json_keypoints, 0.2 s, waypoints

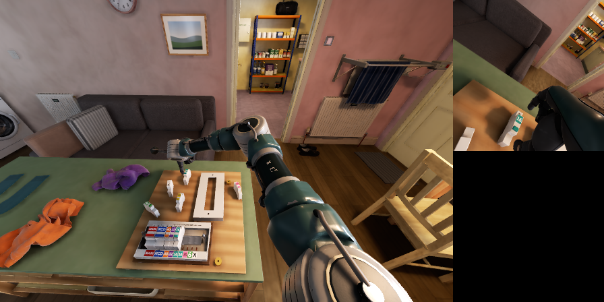R 704 -246 925, 4 6 -100, 75 -66 -1, 39, tips 15 10 124, 15 83 125, 6 43 74, -10 40 66, -21 39 60. Base. Camera 122 -58 1489, 61 -49 -63, -63 -78 0
{"arm": {"points": [698.7, -253.1, 1044.5, 682.1, -226.7, 925.0, 725.9, -265.6, 924.7], "thumb": [15.1, 9.8, 124.2], "index": [15.1, 83.5, 125.4], "middle": [5.9, 43.4, 73.9], "ring": [-9.6, 39.9, 66.0], "little": [-21.4, 38.9, 59.6]}, "base": [0.0, 0.0, 0.000]}

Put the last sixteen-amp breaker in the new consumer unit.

{"arm": {"points": [704.1, -256.1, 1029.1, 688.7, -229.7, 909.4, 731.1, -270.0, 909.3], "thumb": [15.1, 10.1, 124.2], "index": [15.1, 83.7, 125.4], "middle": [5.8, 43.5, 73.8], "ring": [-9.8, 39.3, 64.4], "little": [-21.3, 39.2, 59.4]}, "base": [0.0, -0.6, 0.000]}
